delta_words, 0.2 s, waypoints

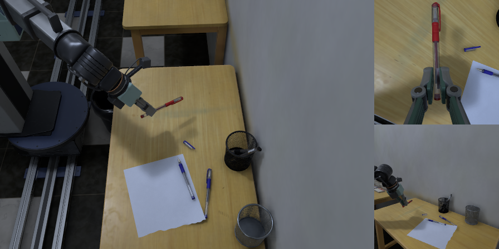R -115 771 576, 49 87 8, 59 -27 -76, 8. Base. Camera 880, 0 83 56, 100 1 0

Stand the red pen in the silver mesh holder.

R right 39 up 44 near 51 tipnear 14 ccw 13 close 8 B500500500
